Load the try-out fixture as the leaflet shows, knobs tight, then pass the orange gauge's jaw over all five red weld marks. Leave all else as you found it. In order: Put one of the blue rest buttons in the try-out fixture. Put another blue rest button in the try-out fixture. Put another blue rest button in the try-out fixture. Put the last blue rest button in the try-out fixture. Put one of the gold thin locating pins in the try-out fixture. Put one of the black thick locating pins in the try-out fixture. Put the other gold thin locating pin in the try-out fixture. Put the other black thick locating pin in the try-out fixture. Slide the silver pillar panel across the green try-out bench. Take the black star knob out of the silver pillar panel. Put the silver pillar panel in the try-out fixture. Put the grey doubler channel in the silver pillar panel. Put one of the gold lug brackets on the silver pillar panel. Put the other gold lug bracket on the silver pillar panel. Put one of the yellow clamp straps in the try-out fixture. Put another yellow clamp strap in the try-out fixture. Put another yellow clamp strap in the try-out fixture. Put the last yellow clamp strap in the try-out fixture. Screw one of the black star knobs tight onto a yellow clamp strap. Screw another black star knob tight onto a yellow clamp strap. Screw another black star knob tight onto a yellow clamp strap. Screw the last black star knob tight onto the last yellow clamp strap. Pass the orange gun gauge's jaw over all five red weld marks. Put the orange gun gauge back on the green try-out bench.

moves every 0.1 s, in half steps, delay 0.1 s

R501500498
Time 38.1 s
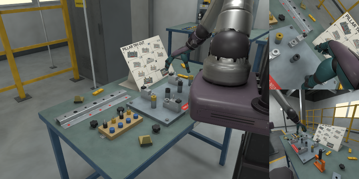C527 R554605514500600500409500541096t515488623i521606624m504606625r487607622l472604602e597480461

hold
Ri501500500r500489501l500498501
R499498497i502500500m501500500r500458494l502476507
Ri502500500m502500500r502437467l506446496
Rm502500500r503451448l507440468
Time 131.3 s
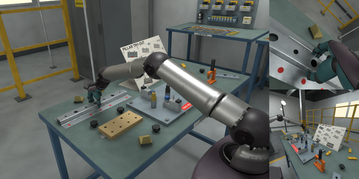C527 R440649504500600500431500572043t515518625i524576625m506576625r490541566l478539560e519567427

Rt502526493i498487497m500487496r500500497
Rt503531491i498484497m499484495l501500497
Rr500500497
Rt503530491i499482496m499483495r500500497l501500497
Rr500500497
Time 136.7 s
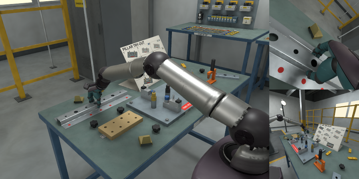C527 R440649504500600500431500573040t515520624i523575625m507575625r490541558l479540553e519566427

R503464499t502530491r499501499l500501499
R503432499
R503382499
R506342501r500501499l500501499
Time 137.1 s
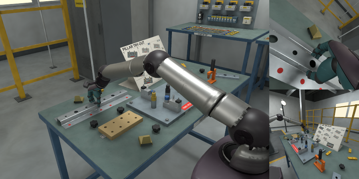C527 R440641504500600500431500573011t516538620i522563623m506564622r490542557l478541552e520562425

R514336499t502516494i500490498m499491498
R517334502t501507499i500493500m500494500r500501499
R520358502t498484508i502505503m500504505r500498510l501497509
R516406500t498485508i501503503m501504505
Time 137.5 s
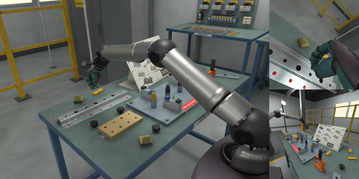C527 R442616505500600500431500573000t517547619i523558623m506557622r490541558l478541553e524552423

Rt498490506i501501502m500501504
Rt500500502i500497501m500497501
Rt500505500i500495500m500495500
Rt500506500i500494500m500494500
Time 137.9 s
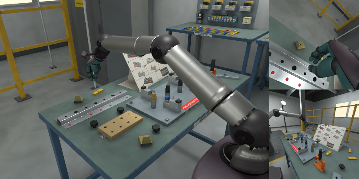C527 R443611505500600500431500573005t515538624i524558626m506557625r490540566l479539560e525551423

R503506499t500490500i500507500m500508500
R499530497t500476500i500522500m500519500
R496564498t500469500i500528500m500526500
R493602496i500521500m500519500
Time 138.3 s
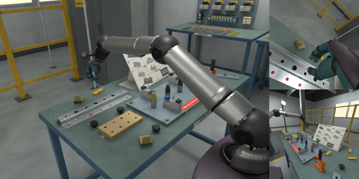C527 R442614505500600500431500573041t515519625i524576626m506574626r490540566l479539560e525552423

R490624497i500510499m500513499
R491622495
R493600496m500503500
R497562496
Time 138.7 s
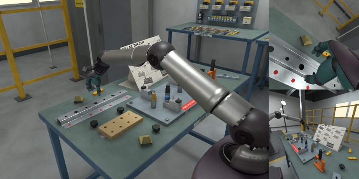C527 R441633504500600500431500573063t515508625i524586625m506586625r490540566l479539560e522558425

hold
R501508498
hold
hold
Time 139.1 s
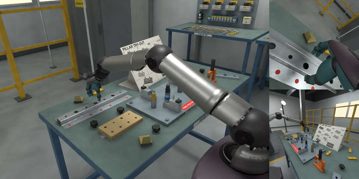C527 R440637504500600500431500573064t515508625i524586625m506586625r490540566l479539560e521560425

hold
R503522499i500499500
R503546499t500506500i500496501m500497500r500500499l500500499
R503566499t500503500i500497500r501500500
R503568499t500506500i500496500m500496500r500500499
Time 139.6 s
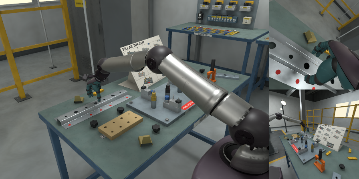C527 R440641504500600500431500573059t515510625i524584626m506585625r490540566l479539560e520563426

R500550500i500496500m500495500r500500501
R503532499i500495500m500495500
Rt500504500i500495500m500495500
Ri500495500m500495500
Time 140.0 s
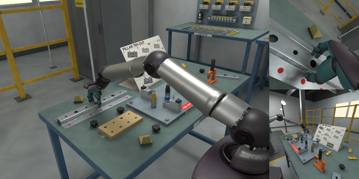C527 R440649504500600500431500573049t515514625i524578625m506579625r490540566l479539559e519566426

Rt500504500i500495500m500495500
Rt500504500i500498500m500495500
Rt500504499i500497499m500497499r500500499
Rt501516497i499492499m500492498r500500497l500500499
Rt502528493i498486497m499487496l501500497
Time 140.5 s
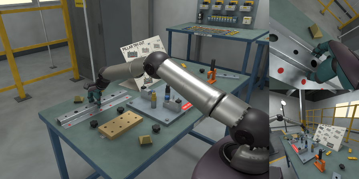C527 R440649504500600500431500573042t515518624i524575625m506575626r490540566l479539559e519566427

Rt503531491i498484496m499485495r500500497
Rt503531491i498482496m499483495r500500497l501501497
Rt503531491r500500497
Rr500500497l500500498
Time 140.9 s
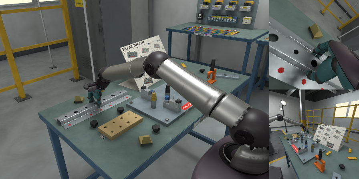C527 R440649504500600500431500573040t515519624i523574625m506574625r490540562l479540556e519566426

Rr500500497l500500498
hold
R503496499r500501497l500501498
R503488499
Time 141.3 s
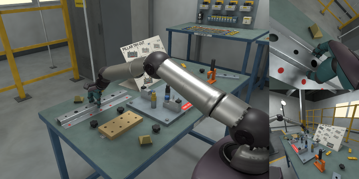C527 R440649504500600500431500573040t515519624i523574625m506574625r490540558l479540553e519566427

R503464499
R503432499r499501499l500501499
R504384500
R506340501
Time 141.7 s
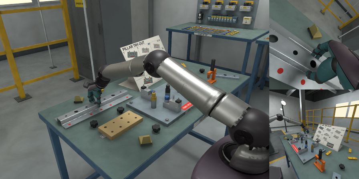C527 R440642504500600500431500573012t516536621i522563623m506564623r490541557l478542551e521562425

R514334499t502518493i499489497m500490497r500502499
R518334501t500508498i500493499m500493499
R520358502t498484508i502505504m501504505r500498510l501497508
R516408500t498486508i502504503m501504505
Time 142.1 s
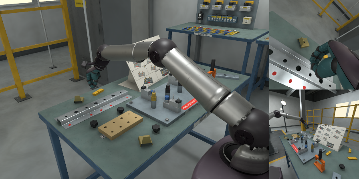C527 R442616504500600500431500573000t517546619i523558624m506555622r490542558l479540553e524552423

R512456500t498491506i501500502m501501504
Rt499501501i500496500m500497501
Rt500506500i500495500m500495500
Rt500506500i500494500m500494500
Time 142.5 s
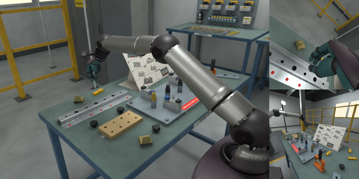C527 R443611505500600500431500573002t515539624i524557625m506556626r490540566l479539559e525550422

R503506499t500490500i500508500m500509500
R499530497t500477500i500522500m500523500
R496564498t500468500i501528500m500528500
R493602496i500522500
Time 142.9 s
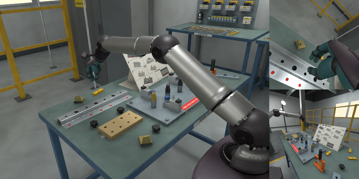C527 R443614504500600500431500573040t515520625i524575626m507574626r490540566l479539559e525551423

R491624495m500512499
R491620495
R493598496
R496560498
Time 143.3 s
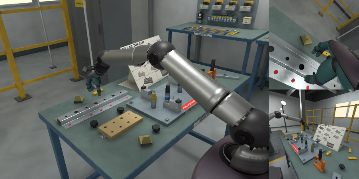C527 R441634504500600500431500573064t515507625i524586626m507586625r490540566l479539559e522558424

hold
hold
hold
R503500499
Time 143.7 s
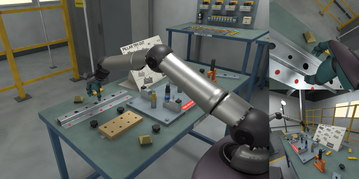C527 R441637504500600500431500573064t515507625i524586626m507586625r490540566l479539559e521559425

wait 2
R504522497500502500500t500502500i500499500m500498501
R502546496t500503500m500498500
R502566496t501512499i499495499m500494499r500500498l500501499
R501568498t500504500i500496500m500495500r500501500l500501500
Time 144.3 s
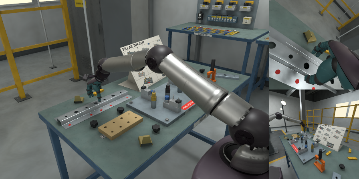C527 R441641504500600500432500573060t515510625i524585626m507585625r490540566l479539559e520562425

R503552499t500504500i500495500m500495500r500500501l500500501
R503532499t500503500i500495500m500496500r500500501
Ri500495500m500495500
Rt500504500i500495500m500495500
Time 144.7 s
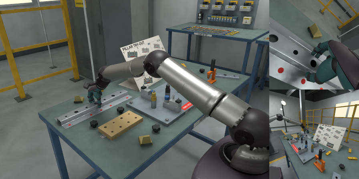C527 R441649504500600500432500573047t515517624i524579625m507578625r490540566l479539560e519565426

Rt500504500i500495500m500496500
Rt500499500i500498500m500501500
Rt500511498i499495499m500495499r500500499l500500499
Rt501523495i499489498m499489497r500500497l501500497
Rt502531491i499485497m499484495
Ri499485497r500500497l501501497
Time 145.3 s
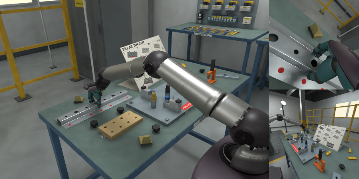C527 R441649504500600500432500573041t515520624i524575625m506575625r490540564l479539558e519565426

Rt503531491i498483496m500484495r500500497l501500497
Rr500500497l501500498
Rr500500497l500500498
hold
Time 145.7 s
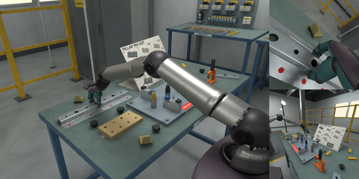C527 R441649504500600500432500573040t515520624i523575625m507575625r490540560l479539555e519565426

Rr500501497l500500498
R503496499
R503488499r500501498l500501498
R503464499
R503432499
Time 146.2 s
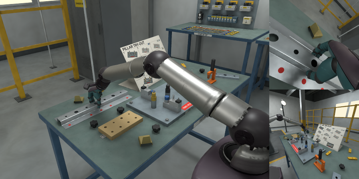C527 R441649504500600500432500573040t515520624i523575625m507575625r490541557l479540552e519565426

R504382500m499484495r500501499l500501499
R506340501
R514336499t501516494i500490498m499490498r499501499l500501499
R518334501t500507498i500493499m500493499r499501499l500501500
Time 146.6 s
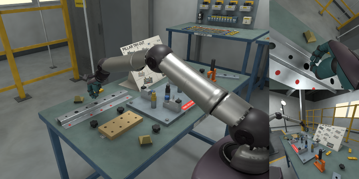C527 R441632504500600500432500573000t518548616i522559622m506559620r490542556l478541551e522556424

R520358502t497484508i502504503m501504505r500498510l501498509
R518406501t498485508i501503503m501504505
Rt498490506i501502502m500502504
Rt500501502i500498501m500497501
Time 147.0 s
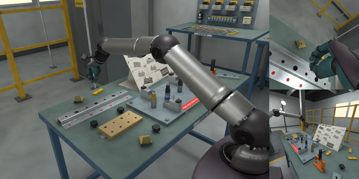C527 R443611504500600500432500573009t515537624i524561625m507560625r490540565l479539559e526550422

Rt500505500i500496500m500495500
R503498499t500506500i500495500m500495500
R501508498t500488500i500507500m500510500
R499534497t500476500i500519500m500523500
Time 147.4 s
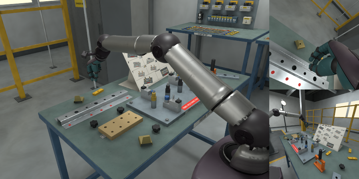C527 R444611504500600500432500573000t515541625i524557625m506555625r490540566l479539560e526550422

R495568497t500470500i500526500m500529500
R492604498t500478500i500520500
R490624497
R490620497
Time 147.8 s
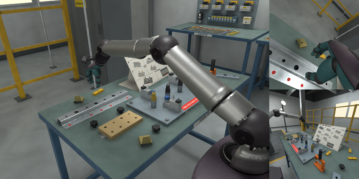C527 R442621504500600500432500573059t515510625i524584626m506585626r490540566l479539560e523554423

R493596496
R497558496
R499528497
hold
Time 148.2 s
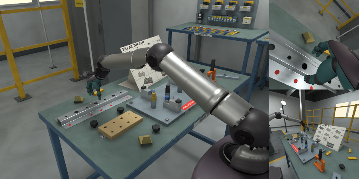C527 R441636504500600500432500573063t515507625i524586626m506586625r490540566l479539560e521559424

hold
hold
R503522499t500501500i500497500m500497500
R503544499t500503500
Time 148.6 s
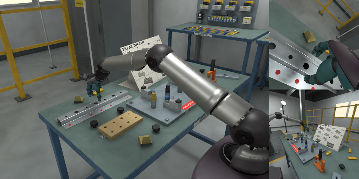C527 R441637504500600500432500573063t515507625i524586626m506586625r490540566l479539560e521559425

R503566499
R500566500i500495500m500495500
R501552498t500502500m500495500
R503530499t500503500i500495500m500495500
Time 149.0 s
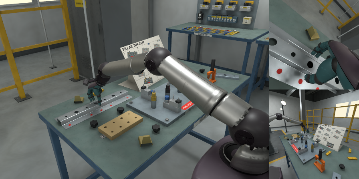C527 R441646504500600500432500573056t515510625i524581626m506581626r490540566l479539560e520564426

Ri500495500m500495500
Rt500504500i500494500m500495500
R503500499i500494500m500495500
Rt500504500i500499500m500500499
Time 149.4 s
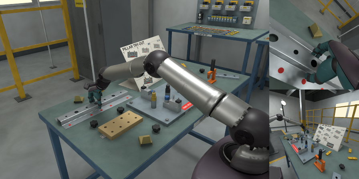C527 R441649504500600500432500573047t515514625i524575626m506576626r490540566l479539560e520565426

Rt500505499
Rt500506500
Rt500501499
Rt500510498i499492498m500494499r500500499l500500499
Rt501522495i499486497m499488497r500500497l500500497
Rt503531492i498482496m499485496
Rr500500497l501500497
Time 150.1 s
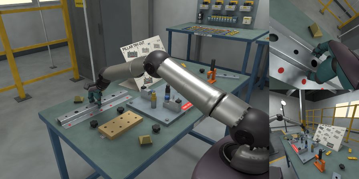C527 R441649504500600500432500573040t515519624i524574625m506575625r490540564l479539557e520565426

Rt503531491i498482496m500485496r500500497l501501498
Rr500500497l501501498
Rr500500497l500500498
hold
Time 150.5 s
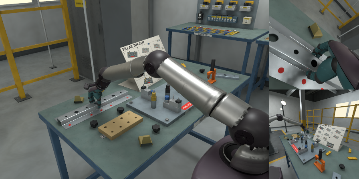C527 R441649504500600500432500573040t515520624i524574625m507575625r490540561l479540555e520565426

Rr500501497l500500498
hold
hold
R503496499m499485495r500501498l500501498
R503488499
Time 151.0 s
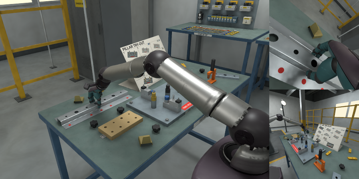C527 R441649504500600500432500573040t515520624i524574625m507575625r490541557l479540552e520565426

R503464499
R503432499r499502499l500501500
R504382500501498503500
R506342501
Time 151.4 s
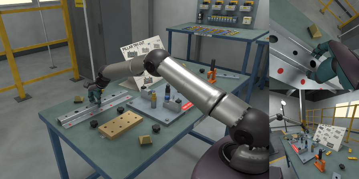C527 R441641504500600500432500573010t517538620i522562623m506564622r490543556l478542551e521561425

R514336499t501516494i499490497m500491498
R517334502t500507498i500493499m500493500
R520358502t498484508i502505504m501504505r500497510l501497508
R518408501t498486508i501504503m501504505
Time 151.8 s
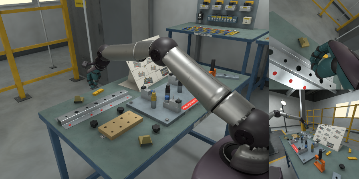C527 R442616504499600500431499573000t517546619i523558623m506557622r490542558l478541553e525551423

R512456500t498490506i501501502m500501504
Rt499501502i500496501m500497501l500500502
Rt500506500i500495500m500495500
Rt500506500i500494500m500494500
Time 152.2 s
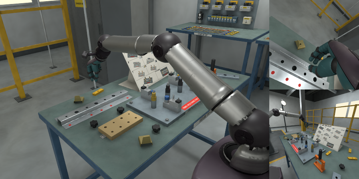C527 R444611504500600500431500573004t515538625i524557626m506557626r490540566l479539559e526549422

R503506499t500491500i500507500m500507500
R499532497t500477500i500520500m500516500
R496564498t500469500i501528500m500530500
R493602496t500477500i500521500
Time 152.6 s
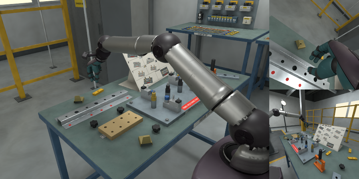C527 R443614504500600500431500573038t515520625i524574626m506572626r490540566l479539559e526550423

R490622497t500487499i500512499
R491622495500502500500
R493598496
R497562496
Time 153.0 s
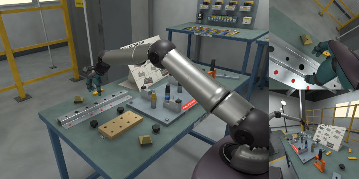C527 R441633504500600500432500573063t515508624i524586625m506586626r490540566l479539559e522557424

hold
hold
hold
hold
